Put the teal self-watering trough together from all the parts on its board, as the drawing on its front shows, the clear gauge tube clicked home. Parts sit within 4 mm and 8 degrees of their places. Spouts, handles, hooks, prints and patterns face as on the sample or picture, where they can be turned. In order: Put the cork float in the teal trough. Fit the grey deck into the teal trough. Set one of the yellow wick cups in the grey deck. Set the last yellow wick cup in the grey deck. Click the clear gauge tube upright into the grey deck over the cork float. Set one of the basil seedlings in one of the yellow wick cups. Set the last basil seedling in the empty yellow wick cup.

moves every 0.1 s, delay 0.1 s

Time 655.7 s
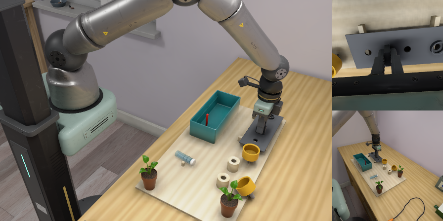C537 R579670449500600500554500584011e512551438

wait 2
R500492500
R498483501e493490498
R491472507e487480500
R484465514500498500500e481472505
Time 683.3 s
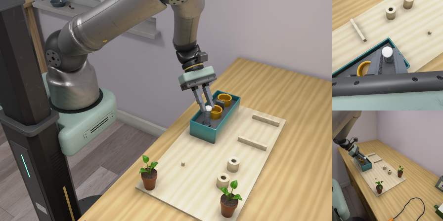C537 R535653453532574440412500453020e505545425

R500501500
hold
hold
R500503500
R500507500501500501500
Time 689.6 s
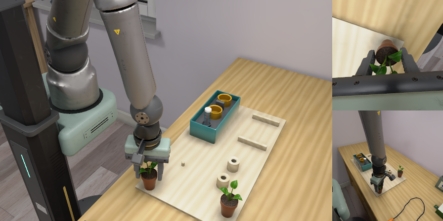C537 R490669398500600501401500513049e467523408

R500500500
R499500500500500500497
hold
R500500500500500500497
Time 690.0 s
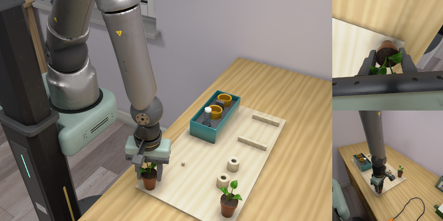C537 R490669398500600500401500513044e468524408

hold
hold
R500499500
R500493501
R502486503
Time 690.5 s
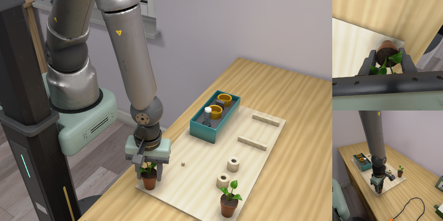C537 R490669398500600500401500513043e468524408

R507479513
R512475525500499500500
R517477536500498500500
R520483542500496500500
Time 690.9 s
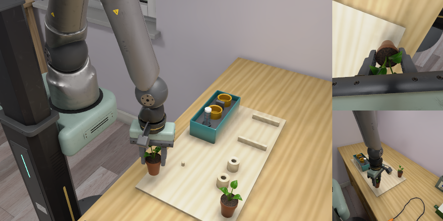C537 R494659405500600500401500512043e462518415

R522488546500495500500
R522491547501495500500
R522493547501495500500
R522494546500495500500
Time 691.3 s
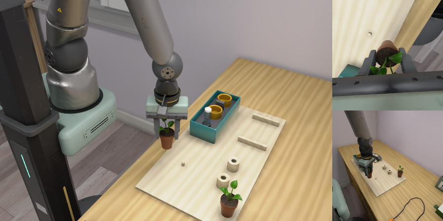C537 R502655423500600500400500506043e464514427

R523493546500494500500
R524493546501494500500
R526493545501495499500
R526494544500495500500
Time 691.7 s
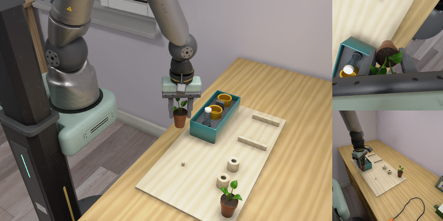C537 R514651446500600500400500496043e469514436

R528494543500494500500
R531493541501494500500
R533493539501495500500
R536493537500495500500
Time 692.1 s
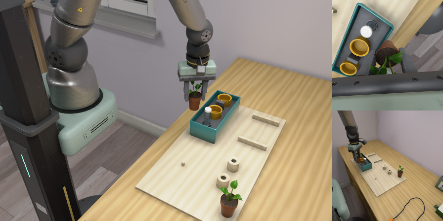C537 R527648465499600500401499488043e477516443

R540494532500495499500e525514506
R543495527500495499500
R542498523
R537502521500498500500
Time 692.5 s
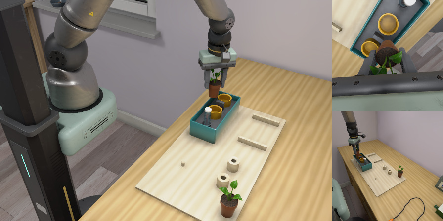C537 R545646479500600500402500481043e488522446

R525507513
R513510506
R504507502
hold
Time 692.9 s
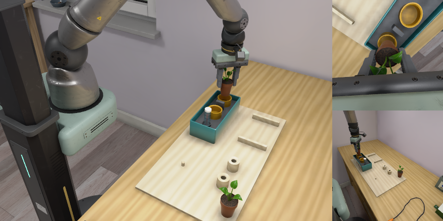C537 R554649484499600500402499479043e497529449

hold
hold
R500504500
R500509500501500500500
R500515500
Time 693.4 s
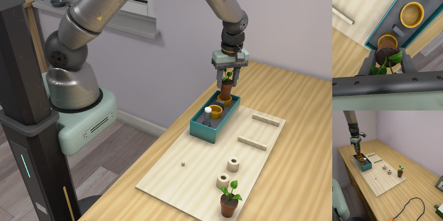C537 R554650484500600500402500480043e497530449

R500518499
R500516500
R500511500
R500505500
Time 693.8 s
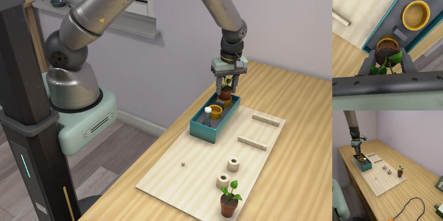C537 R554657484500600501402500480043e501533450

R500501500
hold
hold
R500501500500500500515
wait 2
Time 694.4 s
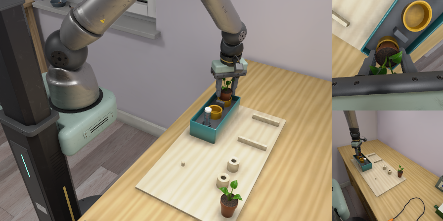C537 R554658484500600500402500480043e501534450

hold
hold
hold
R500492500
R500483500
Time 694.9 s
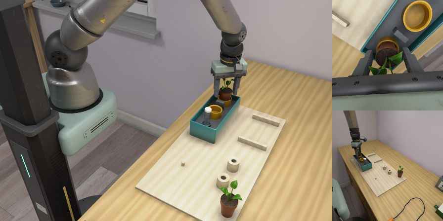C537 R554658484500600500402500480058e501534450

R500470500
R500460499
R499453494
R498454486
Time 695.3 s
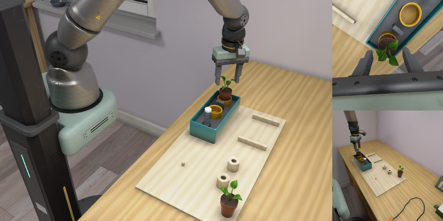C537 R554643484500600500402500479058e495528449

R497468470
R495485455
R494496448500501500500
R493502447e487496477
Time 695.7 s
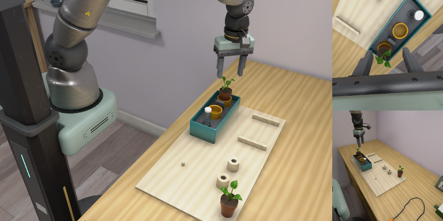C537 R552631468500600501402500480058e484520443

R493506448
R494507447500501500500
R494507447
R494507447499501500500
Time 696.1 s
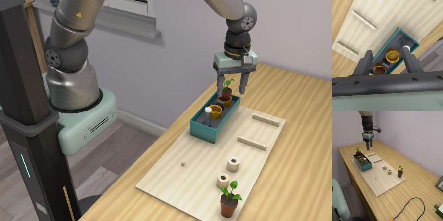C537 R549633445500600501402500481058e479519433

R494508447
R493508447500501500500
R494507447500501500500
R494506447
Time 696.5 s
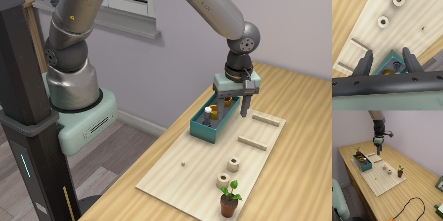C537 R547636424500600500402500482058e477520424

R493507447499501500500
R493508447e496510474
R494507448500501500500
R494508448
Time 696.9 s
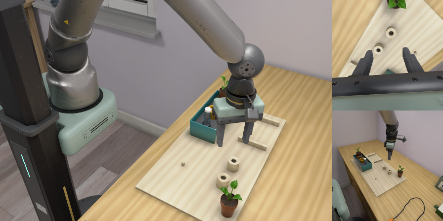C537 R544640398500600500401500484058e475524414

R495511452500501500500
R495513458
R496514472
R498513487
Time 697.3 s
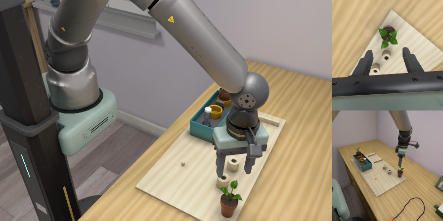C537 R541645378500600501401500485058e474530403

R500508495
hold
hold
R500500501
hold
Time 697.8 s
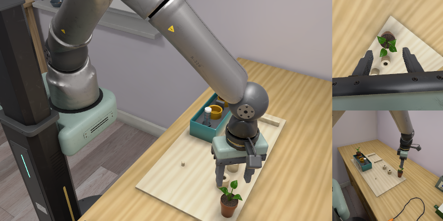C537 R541648375500600500401500485058e475532401

hold
R500506500
R500515500
R500527500
R500535499500500500497
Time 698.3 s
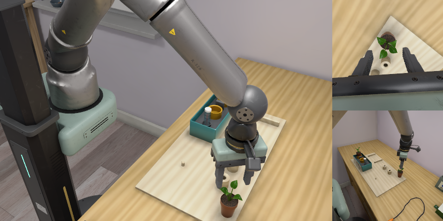C537 R541651376500600500401500485058e476534400

R501535500500500500496
R501530500
R500522500499500500497
R499514500
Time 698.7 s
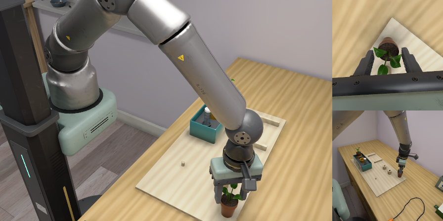C537 R541666375500600500401500485054e482542396

R500506501500500500497
hold
R500500499500500500497
hold
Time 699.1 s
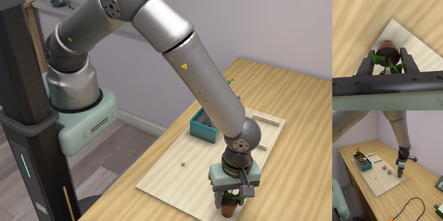C537 R541669375500600500401500485048e484544396

R500500500500500500497
hold
hold
hold
R500492501
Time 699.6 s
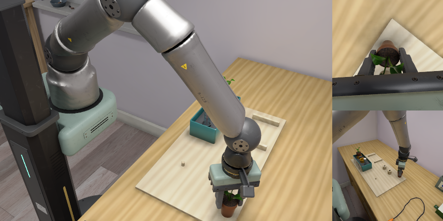C537 R541669375500600500401500485044e484544396

R501483505
R502476519500503500500
R505473533500508500500
R506476543500517500500
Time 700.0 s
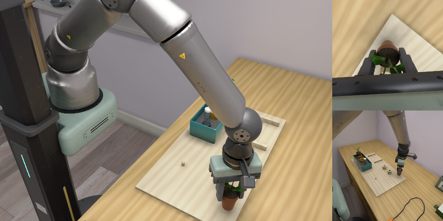C537 R542663379500600500401500487044e482539399

R507483549500524500500
R507488551500527500500
R507490551500529500500
R507491550501529500500
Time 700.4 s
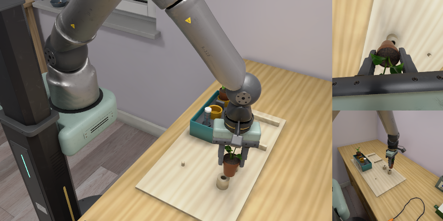C537 R545655400500600500402500519044e484530414

R506492551501529500500
R505492551500529500500
R504492552500529500500
R502492552501529501500e500493531
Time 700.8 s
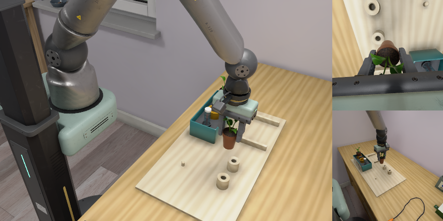C537 R547651423501600500420501560044e487525431

R501491551501529500500e498493530
R497492551500529500500e496493532
R494492551500528500500
R491495549500522500500
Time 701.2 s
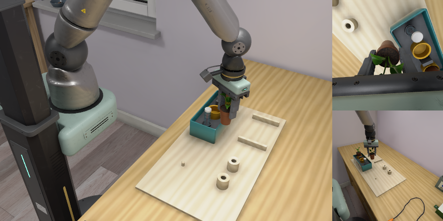C537 R547647446500600500454500589044e486521445

R490499545500516500500
R492506532501509500500
R496510517
R498508506
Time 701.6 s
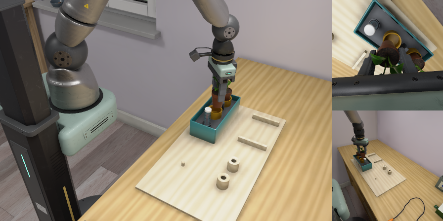C537 R544647465501600500478500598044e484520456

hold
hold
hold
R500504500
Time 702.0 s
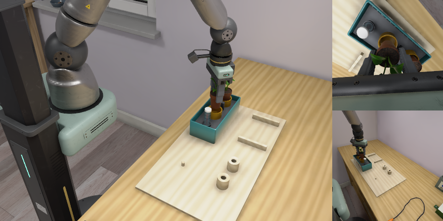C537 R543649466501600501478500598044e485521457

R500509500
R500515500
R500519500499500500500
R500517500
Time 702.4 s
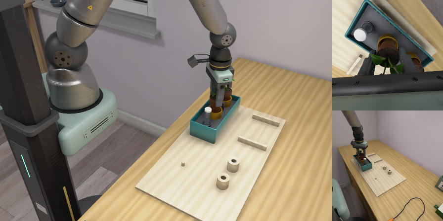C537 R543654466501600500478500598044e488522457

R500511500
hold
R500501500
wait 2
R500501500500500500515
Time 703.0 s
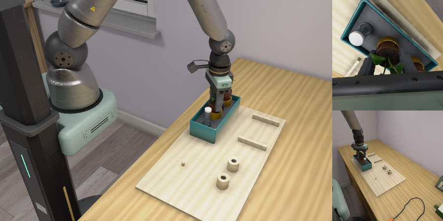C537 R543658466501600500478500598044e491525458

hold
hold
hold
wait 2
R500493500
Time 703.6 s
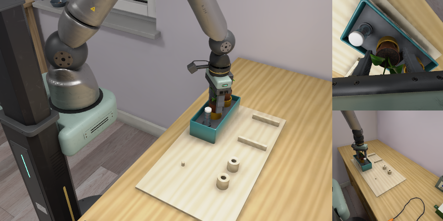C537 R543658466501600500478500598059e491525458

R500484500
R500472500
R500462500
R500457500
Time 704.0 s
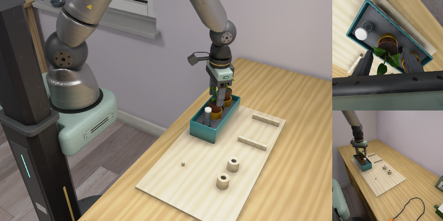C537 R543649466501600500478500598059e487522458

R500459500
R500469500
R500480500
R501491500
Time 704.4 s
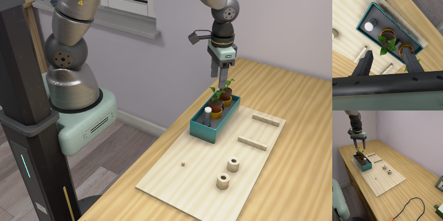C537 R543633466501600500478500598059e476515457

hold
hold
hold
hold
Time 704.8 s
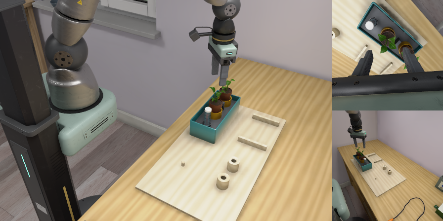C537 R543632466501600500478500598059e474514457

hold
hold
hold
hold
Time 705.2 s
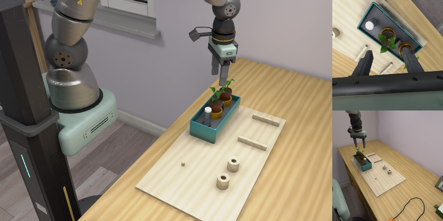C537 R543632466501600500478500598059e474514457

done
